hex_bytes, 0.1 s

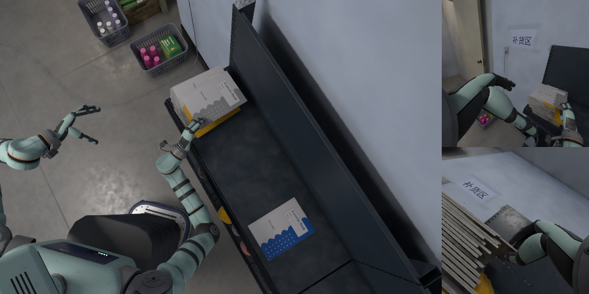R -75 1096 315, 63 31 71, 20 -95 23, 16, tips 13 25 105, 18 54 105, 4 54 105. L -379 900 249, 78 62 5, -2 10 -100, 81, tips 13 10 103, 18 -89 104, 3 -89 105. Camera 1182, 0 98 20, 100 0 0

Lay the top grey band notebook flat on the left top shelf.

80380C828800801800E778008158008007ED8008007ED8007FF8007FF801800800000800800800800800800800800800
